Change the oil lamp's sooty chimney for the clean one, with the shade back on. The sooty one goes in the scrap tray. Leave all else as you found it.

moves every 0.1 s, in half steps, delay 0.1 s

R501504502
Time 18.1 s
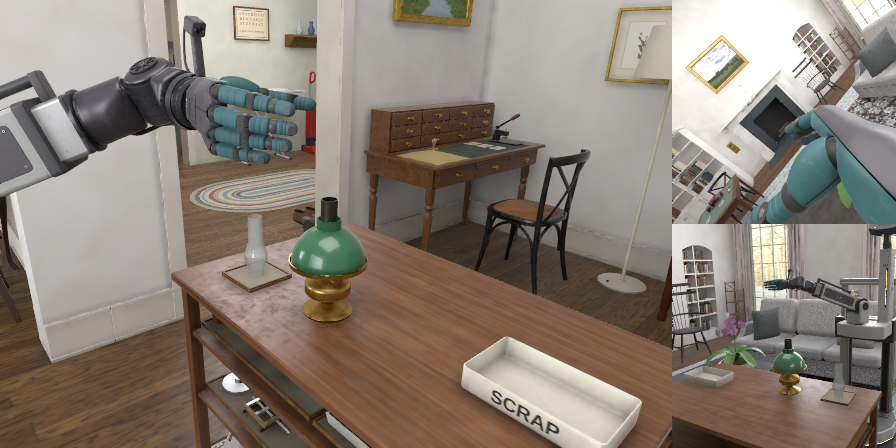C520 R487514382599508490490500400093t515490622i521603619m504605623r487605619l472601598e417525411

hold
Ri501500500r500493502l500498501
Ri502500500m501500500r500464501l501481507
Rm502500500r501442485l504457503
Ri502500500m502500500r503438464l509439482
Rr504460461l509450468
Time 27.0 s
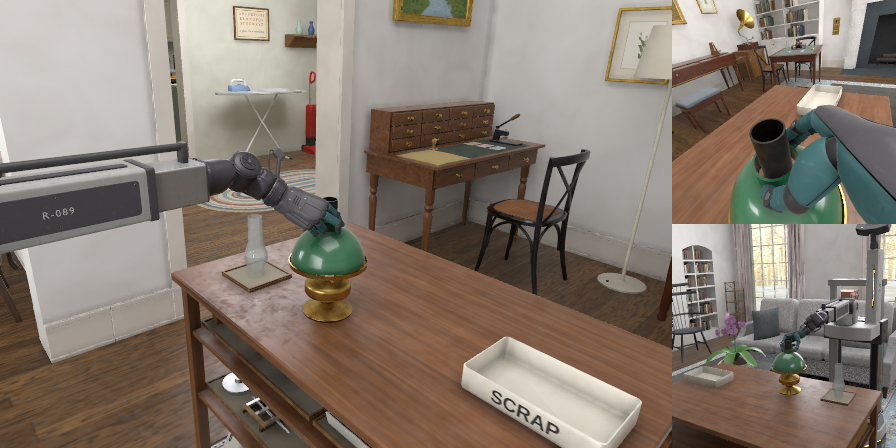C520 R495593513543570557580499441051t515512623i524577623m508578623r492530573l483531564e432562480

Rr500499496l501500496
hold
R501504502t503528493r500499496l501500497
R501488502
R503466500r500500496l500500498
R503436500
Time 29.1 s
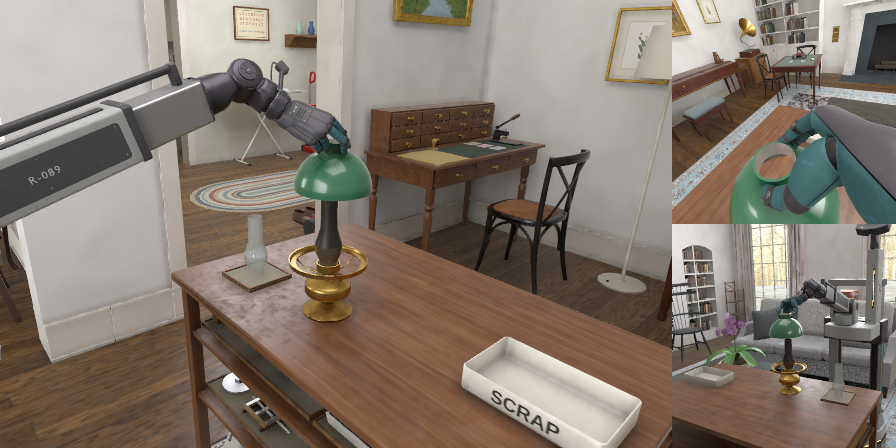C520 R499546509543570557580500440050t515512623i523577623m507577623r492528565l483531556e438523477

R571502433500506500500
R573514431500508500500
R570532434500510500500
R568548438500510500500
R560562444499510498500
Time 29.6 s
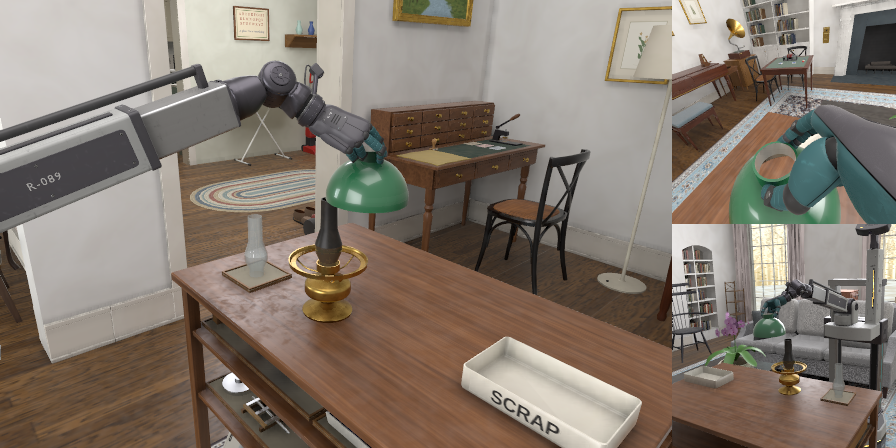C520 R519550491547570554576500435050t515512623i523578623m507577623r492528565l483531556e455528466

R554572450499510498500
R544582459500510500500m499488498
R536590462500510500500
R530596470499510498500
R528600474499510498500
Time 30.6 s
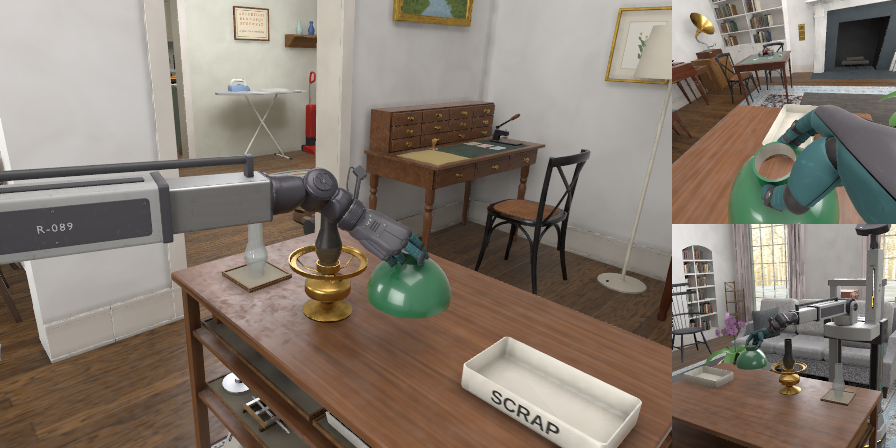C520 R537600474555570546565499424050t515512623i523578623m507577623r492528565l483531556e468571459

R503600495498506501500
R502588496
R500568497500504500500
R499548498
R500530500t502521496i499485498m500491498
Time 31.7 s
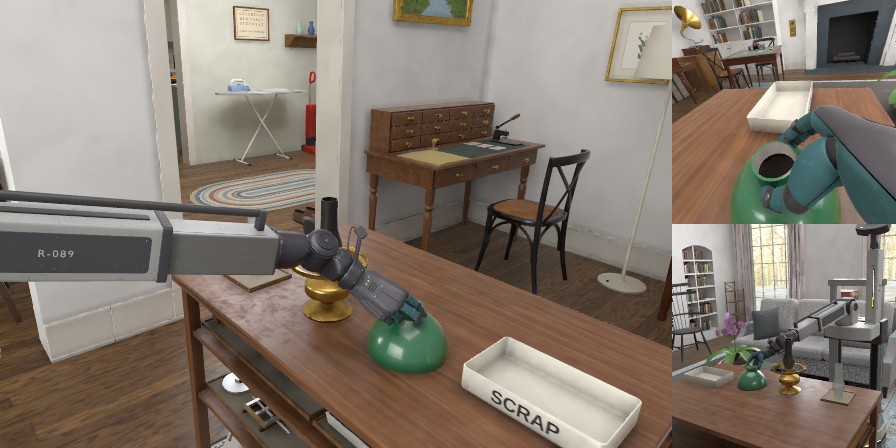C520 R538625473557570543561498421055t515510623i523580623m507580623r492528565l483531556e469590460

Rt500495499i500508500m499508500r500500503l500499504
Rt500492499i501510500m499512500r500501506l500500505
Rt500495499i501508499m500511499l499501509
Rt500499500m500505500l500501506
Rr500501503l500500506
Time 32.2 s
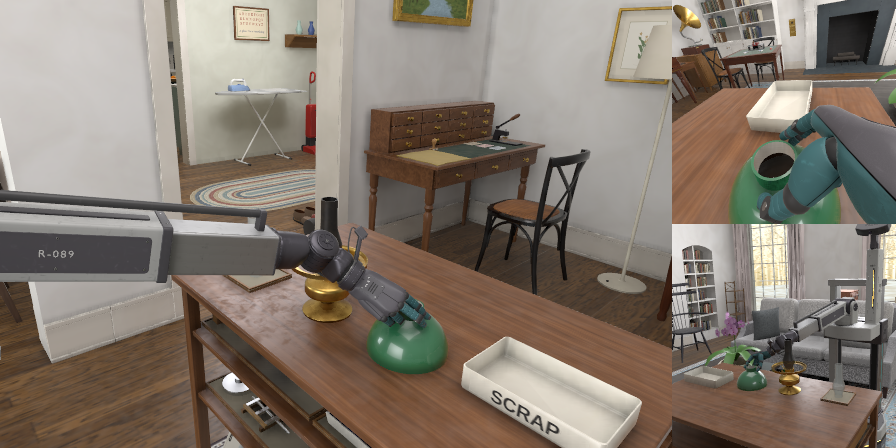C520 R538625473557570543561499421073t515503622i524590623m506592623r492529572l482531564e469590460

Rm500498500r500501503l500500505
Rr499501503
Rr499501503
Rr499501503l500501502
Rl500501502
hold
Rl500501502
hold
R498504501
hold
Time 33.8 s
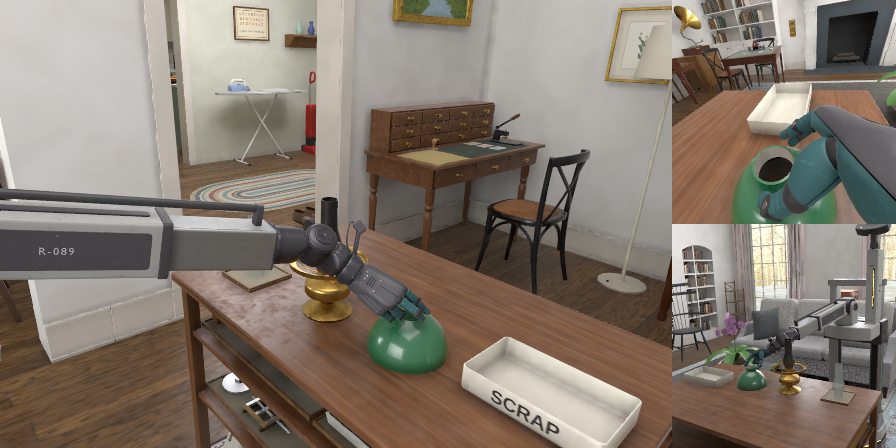C520 R536619473557570543562499421071t515504622i524591623m506590623r491532578l481532570e466583459

R439426527502490499500t500505500i500495500m500495500
R433430538503488497500i500495500
R431434542503488497500t500504500i500496500
R429436543503488500500t500501500i500497500l501500500
R429436543503488500500t501509499i500494500m500495499r500499497l501500498
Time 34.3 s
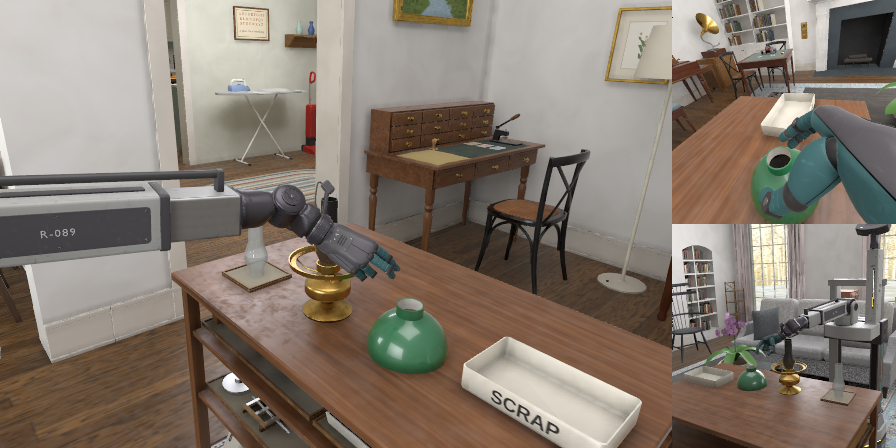C520 R518599481553569550569499428062t515509622i524585623m506586623r491532578l481532570e448566462

R428436545504488499500t500500499i500500501m500499500r501500500l501500500
R428438545503488497500t500499500
R429440546503486497500t500497500i500503500r500500501
R429440546503486500500
R435444544503488500500m500501500
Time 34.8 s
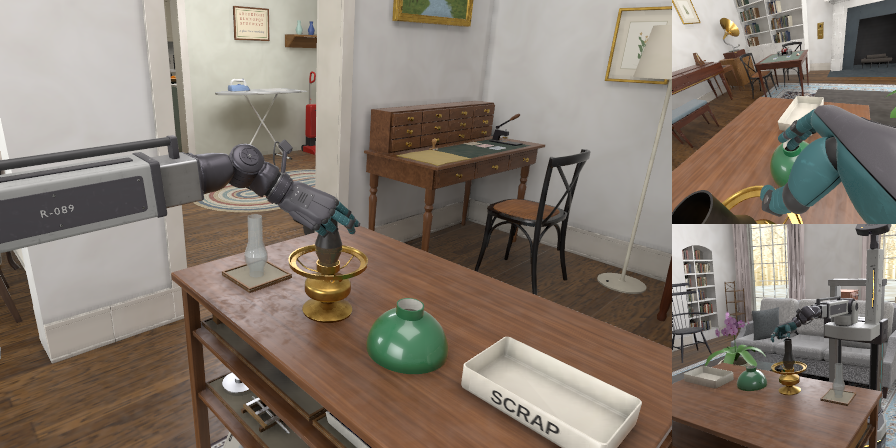C520 R497580493548567557577499436059t515510622i524585623m506584623r492531578l482532570e430552465

R449456535502492499500
R467472523502494499500
R485486513
R498498504
hold
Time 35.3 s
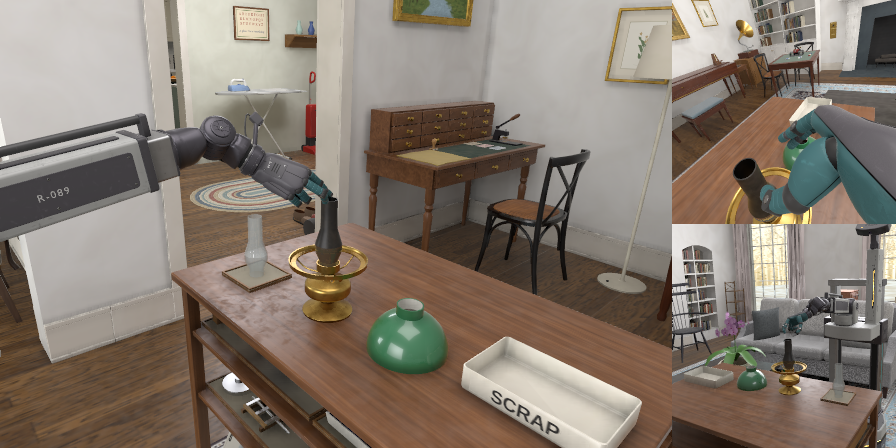C520 R486571500545566560580500440060t515510622i524585623m506585623r491531578l482532570e422546467

hold
R502504499
R503506500
R508520506
R514536514
R525556526
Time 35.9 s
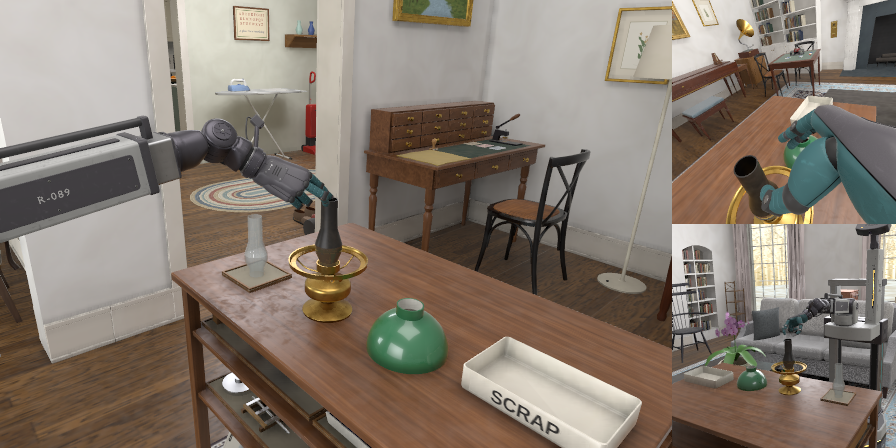C520 R487575502545566561580500441060t515510622i524585623m506585623r491531578l482532570e424549469

R531572537
R532566538
R528552534t500501500i500504499m500498500
R522538526t500504500i500500499m500495500
R515526518t500507500i500496499m500492500
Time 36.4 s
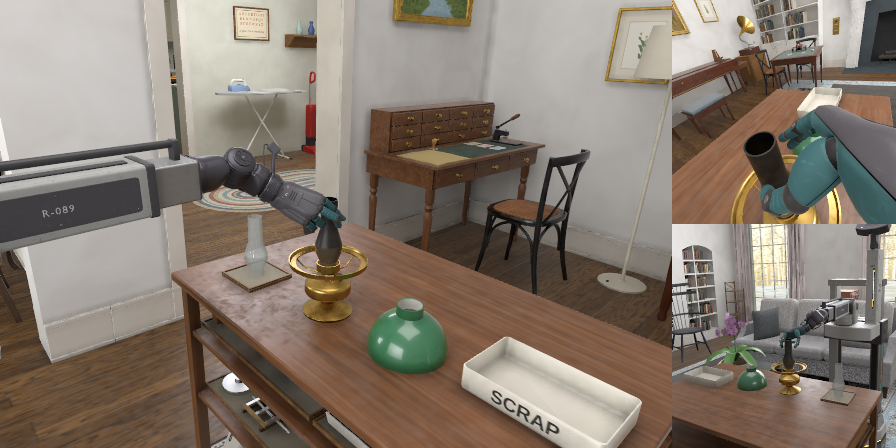C520 R495590511545566560580500441059t515511622i524587623m506583623r491531578l482532570e431561478

R508514509t500510500i500491500m500490500
Rt500509500i500490500m500489500
Ri500489500m500488500
Rt500504500i500489500m500489500
Rt499492500i500489500m500501500
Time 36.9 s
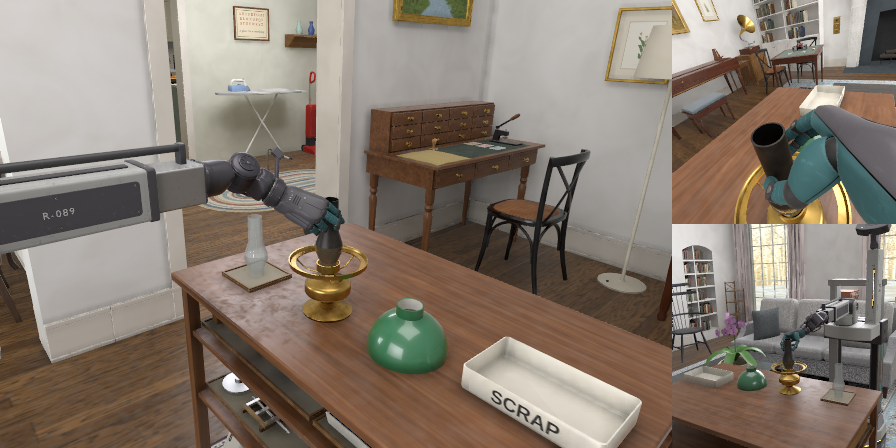C520 R495591513545566561580500441036t515519622i524572623m506570624r491531578l482532570e432563479

Rt500497499i500496500m500498499
Rt500506498i499501500m500496498r500499497l501500499
Rt501514497i499499499m500491497r500499496l501499496
Rt500507499i499500499m500495498r500499496l502499496
Rt500506499i500497499m500494498r500499496l502499496
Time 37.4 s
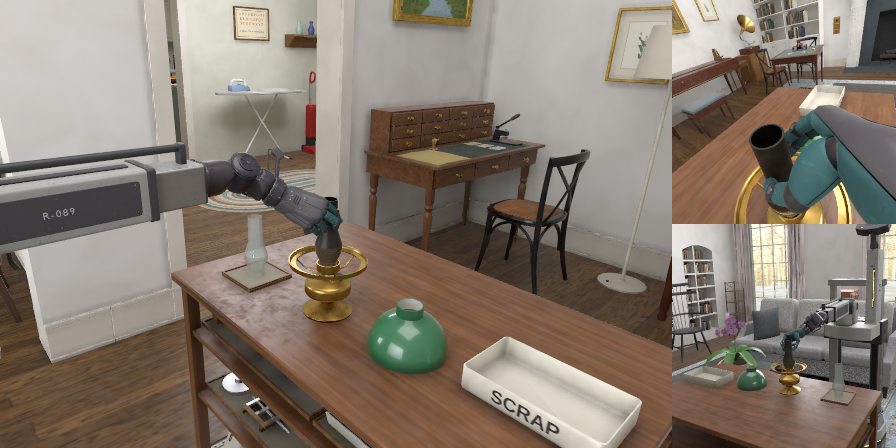C520 R495591513545566561580500441035t515519621i523569623m506568623r491530575l483531567e432563479

Rt500507499r500499496l502500496
Rt501511498i500494499m500491498r500499496l501499496
Rr500499496l501499496
Rt501512498r500499496l500499496
R502500499t500513498r500499496
R502484499r500499496
R504462499t501514497m499491497r500499496l500501499
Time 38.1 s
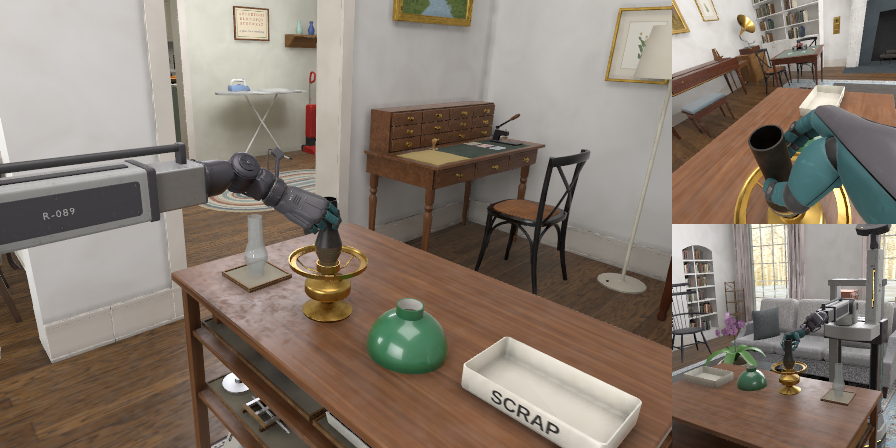C520 R495590512545566560580500441034t515518622i524568622m507567623r492529569l483530559e432561479

R515444490r500500496
R530436477500504500500t501515497i499495499m499490497l500501499
R555454460500506500500t501516496i499494499r500500497
R575480443500508500500r500500497
R584496435502508499500
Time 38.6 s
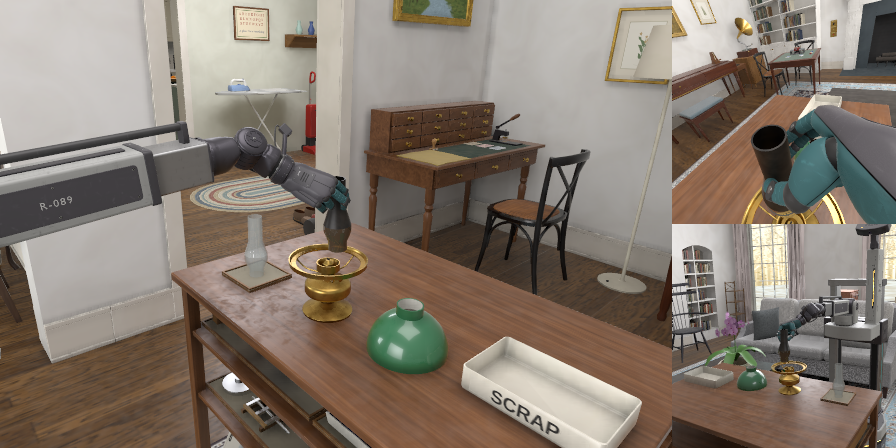C520 R504577506546566559579500438034t515519622i523568622m506567623r492528565l483531557e441550474

R586504434502508499500m500490496r500501498l501500500
R586508434500508500500
R586512434500508500500
R584514435500508500500
R584514435500508500500
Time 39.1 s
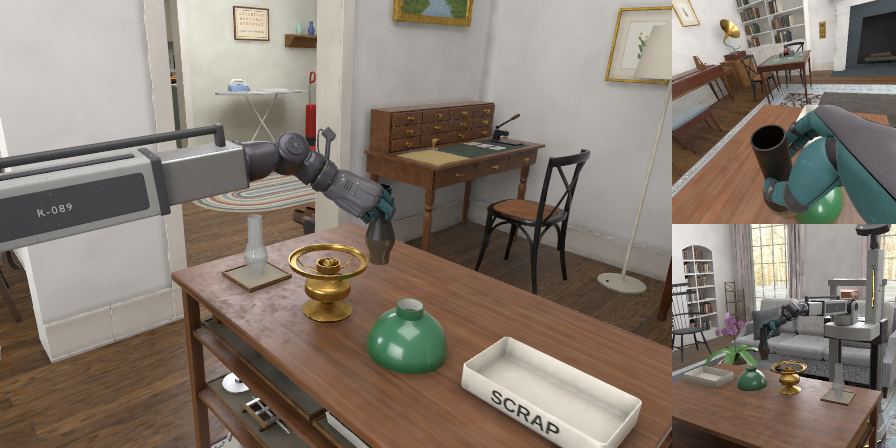C520 R528578488550566556574500433034t515519622i523568622m506567623r492529564l483531556e461551463

R584514435499508498500
R582514437499510498500
R582516437500510500500
R582520437502508499500
R582522437502508499500
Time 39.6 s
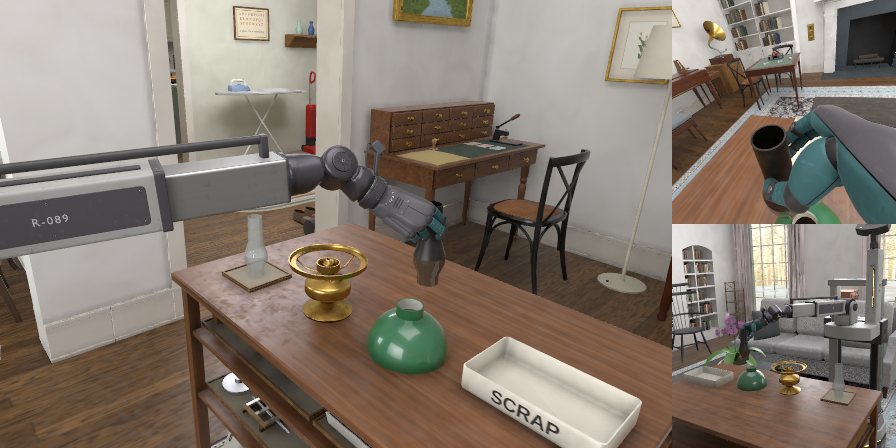C520 R551581470554566552569500428034t515519622i523568622m506567623r492529564l483531556e482555452

R582522439500508500500
R584524438499508498500
R581528438499508498500
R577532439500508500500
R576538442500508500500
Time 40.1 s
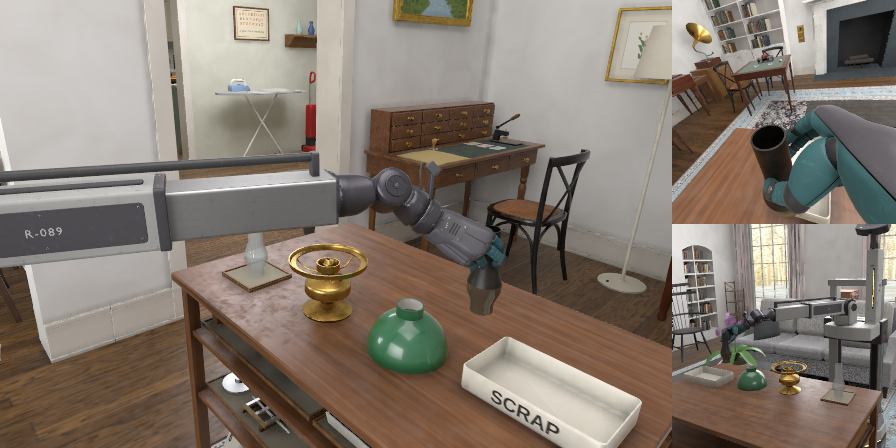C520 R574587453558566548564500423034t515519622i523568622m506567623r492529564l483531556e503560440

R570548447500510500500
R561558454500510500500
R540554470
R518546485499504498500
R505526496
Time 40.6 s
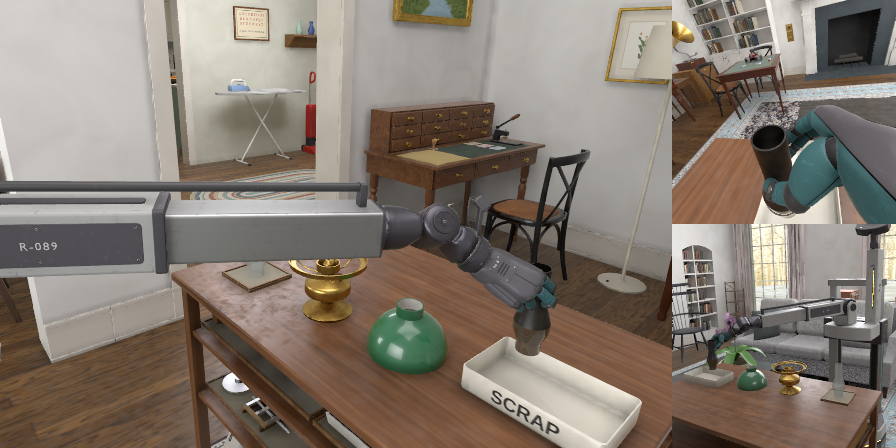C520 R590600441561566545559500419034t515519622i523568622m506567623r492529564l483531556e517572434

hold
hold
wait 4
R498502501
hold
hold
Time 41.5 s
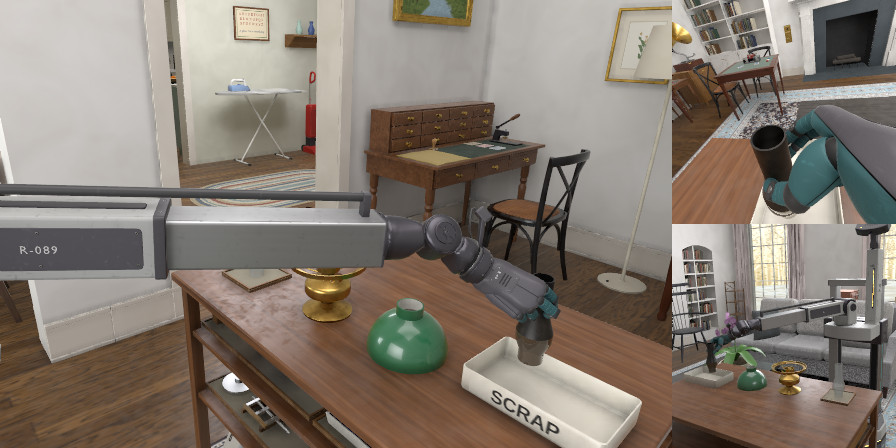C520 R590602441562566544558500419034t515519622i523568622m506567623r492529564l483531556e516573435

hold
R500514500500500503500
R500530500497500505500
R500548500495500507500
R501558502497500505500
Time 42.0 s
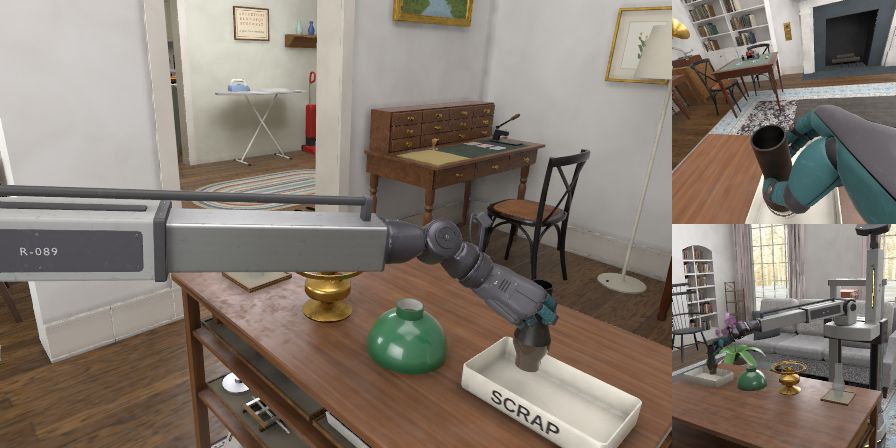C520 R590608441559569542558500419034t515519622i523568622m506567623r492529564l483531556e517577435

R501552502
R500542500
R499530498
R500522500t500512497i500496499m500492497
R500512500t500504499i500499500m500497499r500500499
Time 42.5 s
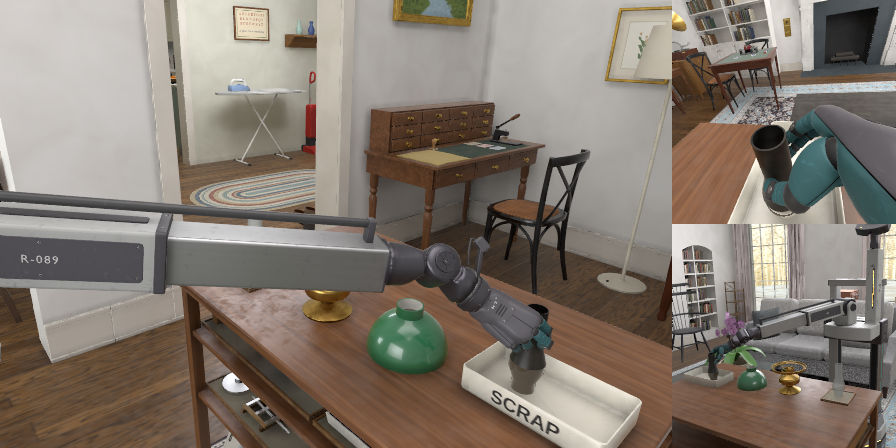C520 R590618441559569542558500419034t515518622i523568622m506567623r492529564l483531556e518585435

Rt499500500i500501500m500501500r500500499
Rt499500500r499500500
Rt500499500i500501500m500501500r499500500
Ri500501500m500501500r500500499
Rt500497500i500503500m500503500r500500499
Rt500494500i500508500m500509500r500500503l500499503
Rt500493500i500510501m500513500r500501507l499500508
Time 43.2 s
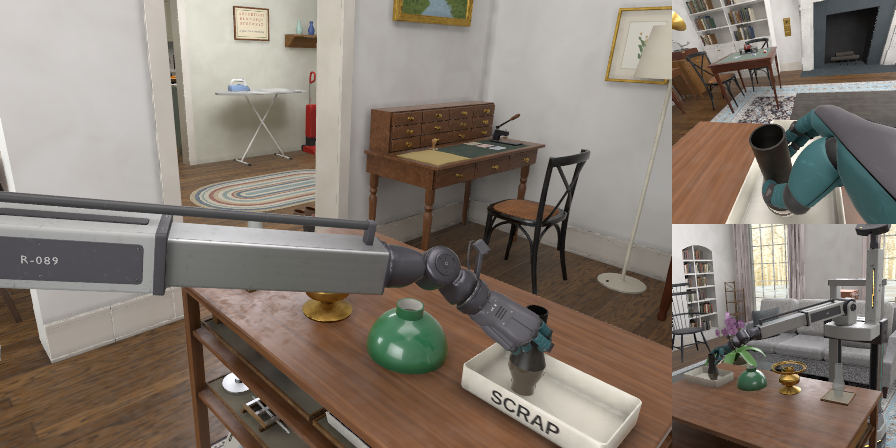C520 R590619441559569542558500419040t515515622i524571622m506570623r492529565l483531556e518585435

Rt500497500i500509500r500501505l499500507
Rt500501500i500505500r500501503l499502509
Rt500503501r499501503
Rt500503500i500501500l500501506
Rr499501503
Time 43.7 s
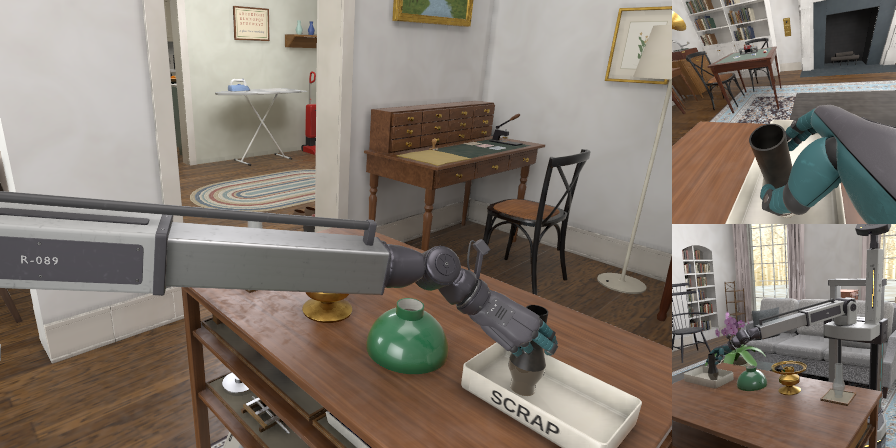C520 R590619441559569542558500419054t515512622i524581623m506582623r492530573l481532567e518585435

Rr500501503l501501503
R497500500t500498500i500502500m500502500r500501503
R487492490t500497500i500504500m500503500
R470482483
R444472492500496500500
